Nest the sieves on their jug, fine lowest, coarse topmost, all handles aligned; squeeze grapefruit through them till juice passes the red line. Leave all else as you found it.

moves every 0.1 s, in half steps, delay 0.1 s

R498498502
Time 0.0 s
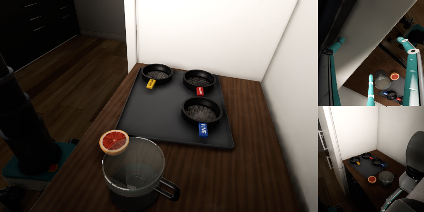C539 R428550253500600500507500600175t500404700i583548700m417548700e339472257

B501504500
B503513500
R499496506 B507526500
B510540500
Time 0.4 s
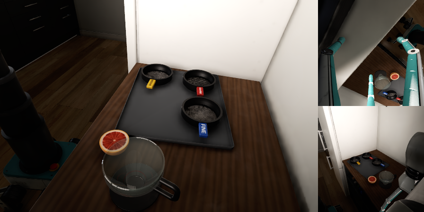C539 R429551254500600501507499600175t500404700i583548700m417548700e340472259

B513551500
B515559501
B517563501
B517564500
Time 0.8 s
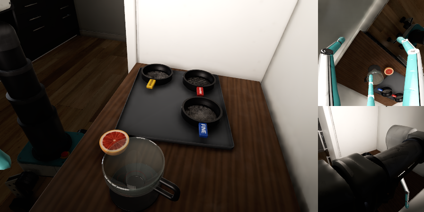C539 R436550277500600500507500600175t500404700i583548700m417548700e346472278

B516561500
B514555500
B512547501
B510537501
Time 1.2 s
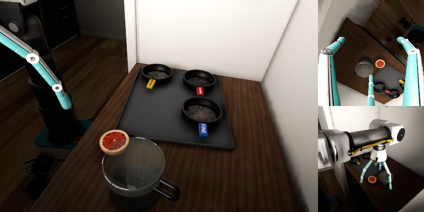C539 R444549300500600500507500600175t500404700i583548700m417548700e355472303

B507526500
B504513500
hold
hold
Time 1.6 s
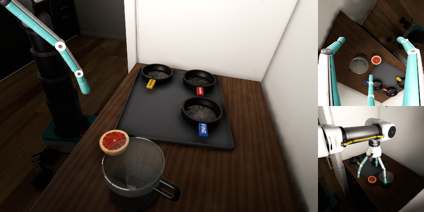C539 R448549311500600500507500600175t500404700i583548700m417548700e359472315

hold
hold
hold
R510496519498498500500t500501500i499499500m501499500 B500500500
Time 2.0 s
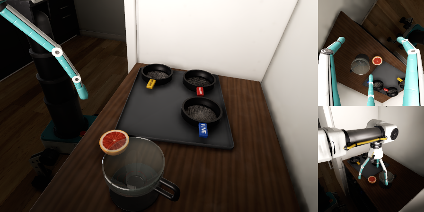C539 R448551309500600501507499600175t500404700i583548700m417548700e359472314

R525504525500496500500t500507500i494497500m506497500
R552516538500492500500t500512500i490494500m510494500
R574524551500488500500t500511500i490495500m510495500
R597530566500484500500t500505501i494497502m506497502
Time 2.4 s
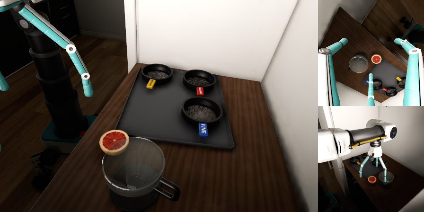C539 R452552313500600500504500600158t500414700i574543700m426543700e362474313

R608534577500482500500t500521502i473485503m526485503
R615536582500480500500t500503499i498499499m502499499
R617538583500480500500t500514501i483490501m517490501
R619536585498480498500t500491498i513507497m488507497
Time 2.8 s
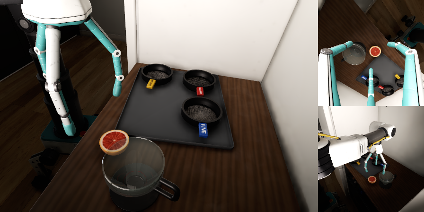C539 R469557324499600500494500600130t500426700i560535702m439535702e379484311

R619538585498480498500t500492499
R617536585498480498500
R617536585500480498500e626556537
R617536583500480500500e625548545
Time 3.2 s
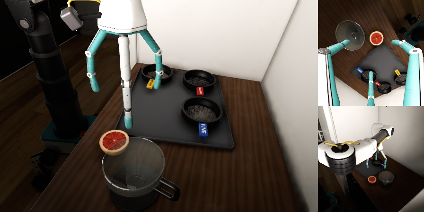C539 R488564337500600500483500599147t500420700i569540700m431540699e400496313

R617536583498480498500m499500500
R617536585498480498500
R617538585498480498500
R617536585498480498500
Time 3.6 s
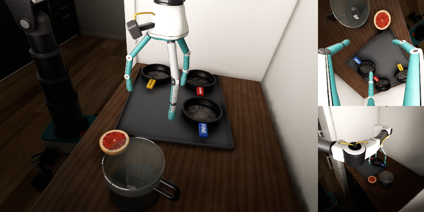C539 R505569348499600500474500597148t500420700i569540699m431540699e420504321

R617538583498480498500
R617536583500480498500
R615538582500480498500
R609540578498482498500
